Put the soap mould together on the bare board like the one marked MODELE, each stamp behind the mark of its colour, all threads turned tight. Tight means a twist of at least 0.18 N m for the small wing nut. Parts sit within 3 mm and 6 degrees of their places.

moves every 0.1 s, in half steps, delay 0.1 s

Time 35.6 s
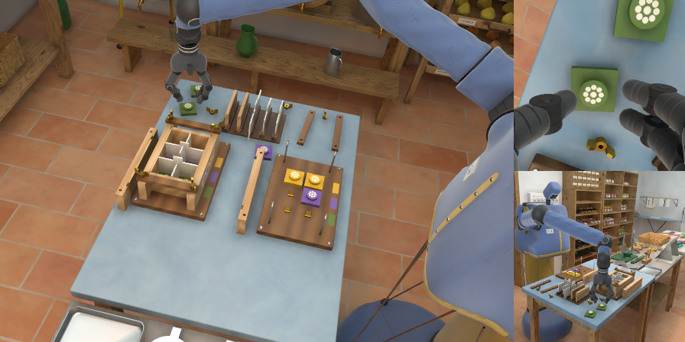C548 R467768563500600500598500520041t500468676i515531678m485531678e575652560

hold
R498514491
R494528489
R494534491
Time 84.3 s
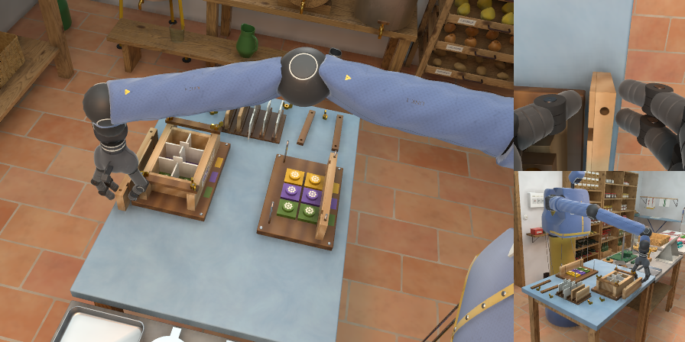C548 R432767458500600500402500520033t500472676i515527678m485527678e540652450

hold
Rt500503500i500497500m500496500
Ri500496500
Rt500504500m500496500
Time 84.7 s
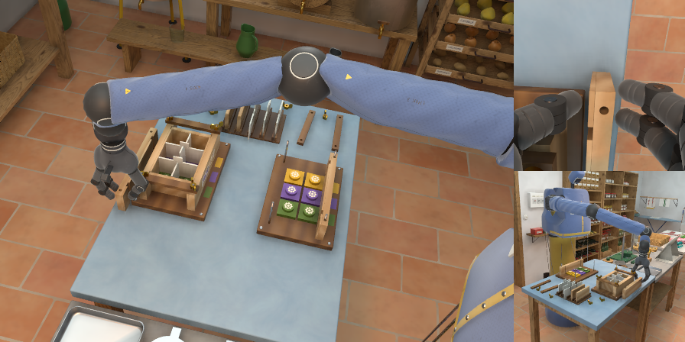C548 R432767458499600500402500520029t500474676i515525678m485525678e540652450

Rt500504500i500496500m500496500
Ri500496500m500496500
Rt500503500m500496500
Rt500503500i500496500m500495500
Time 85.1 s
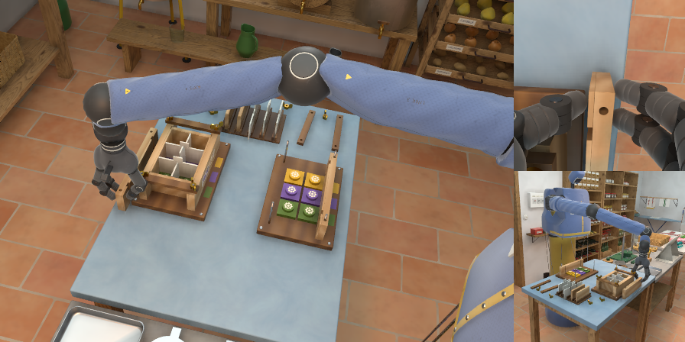C548 R432766458499600500402500520021t500478676i515521678m485521678e540652450

Rt500503500i500496500m500501500
Rt500501500i500499500m500499500
Rt500504499i500497499m500496499
Rt500507497i500494497m500492497
Rt500508497
